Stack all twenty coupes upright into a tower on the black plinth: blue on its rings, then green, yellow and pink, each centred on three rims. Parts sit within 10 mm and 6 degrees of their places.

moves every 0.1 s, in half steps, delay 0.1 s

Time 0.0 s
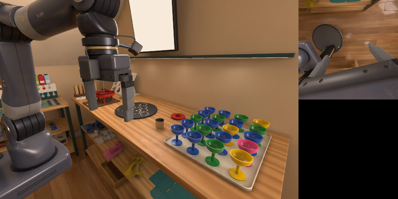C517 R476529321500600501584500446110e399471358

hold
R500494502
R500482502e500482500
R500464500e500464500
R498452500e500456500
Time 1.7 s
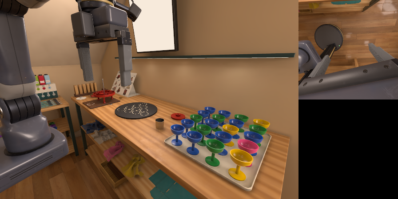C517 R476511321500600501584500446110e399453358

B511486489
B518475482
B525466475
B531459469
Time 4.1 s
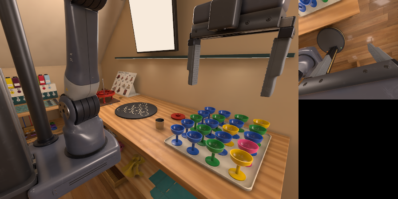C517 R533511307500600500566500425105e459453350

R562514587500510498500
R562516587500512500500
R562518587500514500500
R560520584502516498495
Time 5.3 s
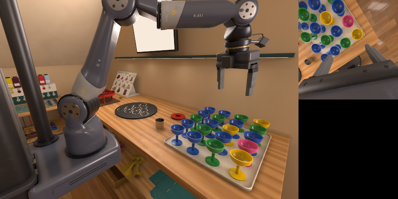C517 R574529363515599506537500407092e480460363

R558544580506516481500
R558544578506514481500
R558546578506514481500
R557548576506512482500
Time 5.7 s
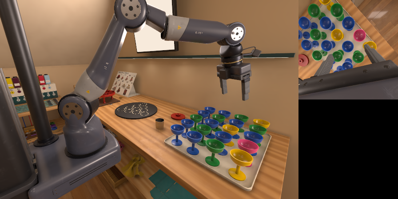C517 R588540383531595507524500403087e488465371

R555550574504510482500
R555552574504510484500
R555554574501510486500
R555556572501508488500
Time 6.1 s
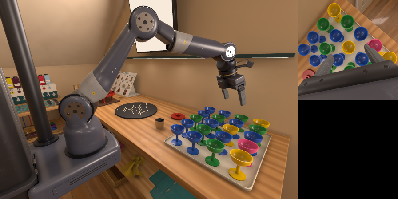C517 R601552400541591506516500401087e497474379

R551556570501504490500
R548554565501502492500
R541546554501502494500
R530534539
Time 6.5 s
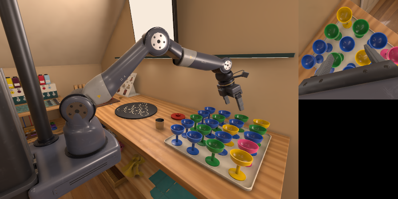C517 R610563413545589506513500401087e504484386

R514514518
R504502504
hold
hold
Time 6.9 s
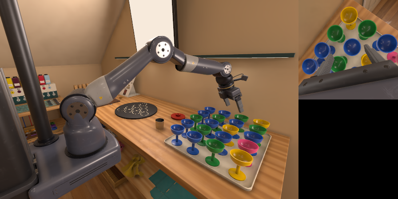C517 R613566417546589506513500401087e508491389

hold
hold
R496496498
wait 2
R498498498
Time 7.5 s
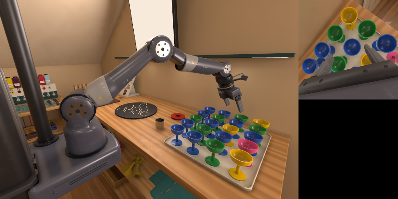C517 R613566417546588506513500401087e508490389

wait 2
R506510497502500498500
R515526495
R523546494
R527560493
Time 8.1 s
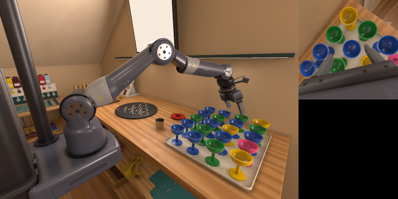C517 R616571416547588507513500401087e511495389

R523570492
R513568495500502500497
R502552498
R498534500500500498479
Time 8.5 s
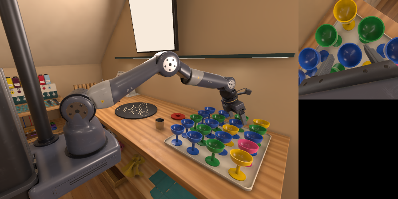C517 R620585415546588506512500401084e515504389

R498518500
hold
R498502498
hold
R498502498500500502494
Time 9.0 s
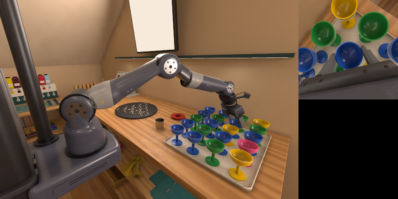C517 R620588415547588506513500401070e516506390

hold
R498502498500500500500
hold
hold
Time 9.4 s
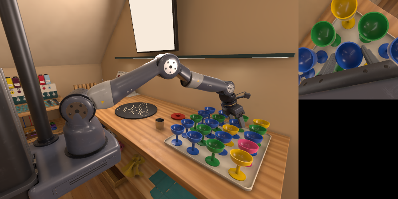C517 R620588415547588506513500401070e516506390

R498478500
R498452500500500502500
R498418500
R494398501
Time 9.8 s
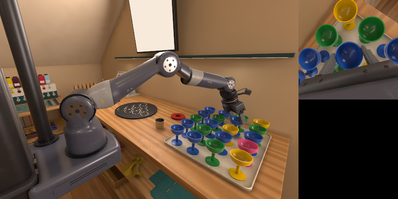C517 R620581415546588506513500401070e515504389

R485390509500498500500
R472396521
R450418537500496500500
R432440553500492500500
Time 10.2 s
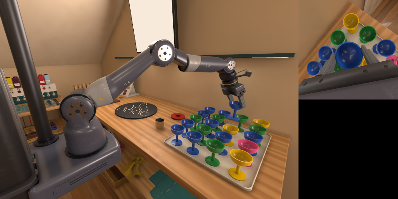C517 R616559419546588507514500401070e510494389

R419466566500490500500
R415490570500488502500
R412504572500486502500
R413506570500486500500
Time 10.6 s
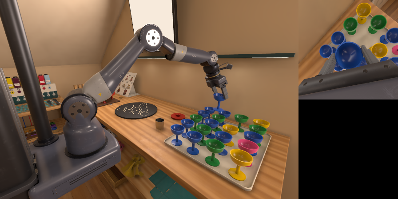C517 R599554433545588510522500402070e498480393

R411506569500484500500
R411508569500484500500
R413508570500484500500
R413508570500482500500
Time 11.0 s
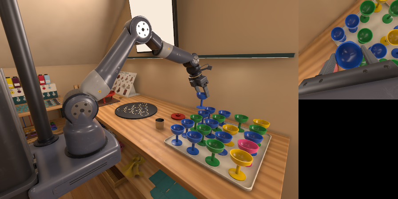C517 R577556451544588516535499406070e485471399

R415506570502482502500
R413508570502480502500
R413506570500480500500
R410508571500480500500
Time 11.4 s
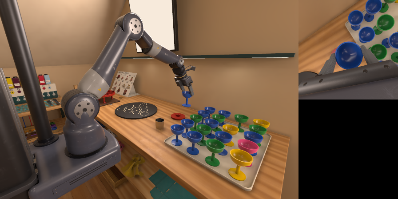C517 R560558465541588522546500411070e479468402

R415506570500480500500
R415508568500480500500
R415508570502482500500
R413508570502480502500
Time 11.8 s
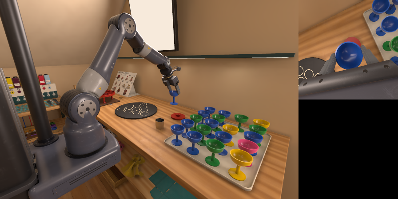C517 R541559481538588527559499419069e471467407

R413506570500480502500
R413508570500480500500
R413508570500482500500
R413506568502482500500
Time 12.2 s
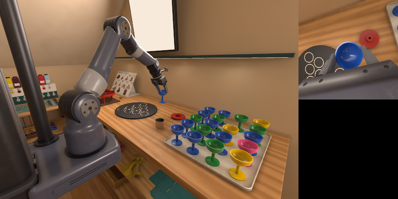C517 R522562496534588532570499429069e464467413

R413506570502482500500
R415508568500482500500
R415508570500482500500
R415506570502484500500
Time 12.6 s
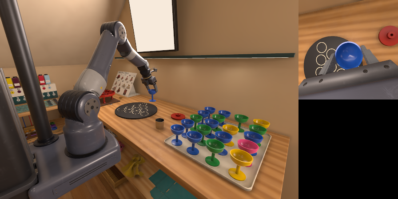C517 R503564512529588536579499439069e458470421

R413506568502486502500
R413508568500486502500
R417512568500486500500
R417520566500488500500
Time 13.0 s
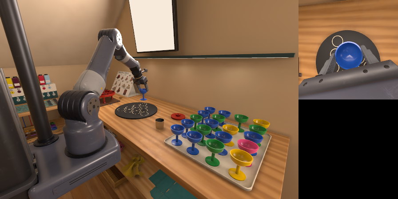C517 R484566528524589539585500447069e451476429

R424536559502490500500
R437554550502492500500
R461558532
R480550514
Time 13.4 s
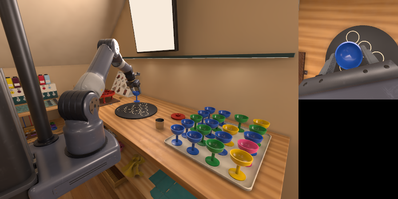C517 R468577541522589541588500453069e445488441

R494526501
hold
R500498496
hold
